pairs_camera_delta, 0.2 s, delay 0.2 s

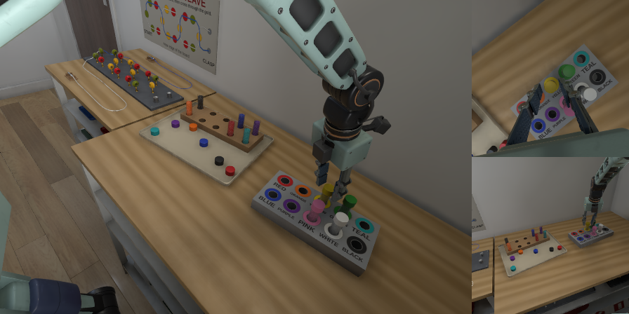R 223 68 604, 15 66 74, 45 62 -64, 43. Base. Camera 517, 10 -75 -65

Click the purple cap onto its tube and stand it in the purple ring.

position x=-21 y=-40 z=-10 rotation rx=+0.3 ry=-1.3 rz=-1.2 | base forward=+0 left=+0 turn_left=+0.0
